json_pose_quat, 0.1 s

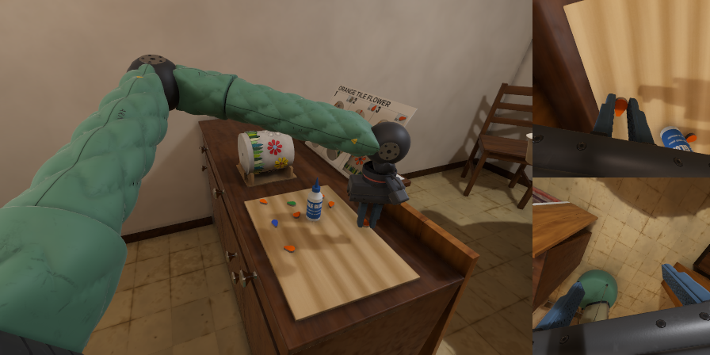R 651 -473 1131, 0 0 -100, 0 -100 0, 110. L 679 70 869, 0 0 -100, -39 92 0, 18. Base. Head 30 30. Camera 139 41 1286, 74 43 -51, 50 -87 -1
{"right": {"position": [0.651, -0.473, 1.131], "rotation": [0.001, -1.000, 0.000, 0.001], "gripper": 0.110}, "left": {"position": [0.679, 0.070, 0.869], "rotation": [0.002, 0.198, -0.980, 0.000], "gripper": 0.018}, "base": [0.000, 0.000, 0.000], "head": [0.522, 0.532]}

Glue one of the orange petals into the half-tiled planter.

{"right": {"rotation": [0.000, -1.000, 0.000, 0.000]}, "left": {"position": [0.719, 0.115, 0.896], "rotation": [-0.002, 0.333, -0.943, -0.001], "gripper": 0.015}, "head": [0.521, 0.532]}
